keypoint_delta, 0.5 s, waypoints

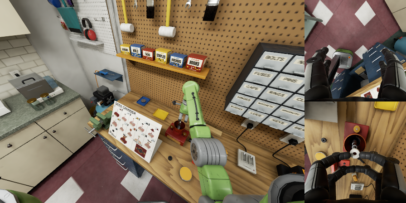R 216 568 457, 3 100 -1, 42 0 91, 17, tips 18 -17 131, 18 16 131, -18 6 129, -18 -6 129. L -672 544 36, 0 100 0, -19 0 98, 126, tips 18 74 147, 18 -74 147, -18 -74 147, -18 74 147. Base. Head -2 42. Camera 795, 0 66 75, 100 0 0

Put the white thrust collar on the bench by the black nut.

R471500532516500513485500491t500506497i500490495m500493496r500507496 L500500501500500500500500500 B500500500
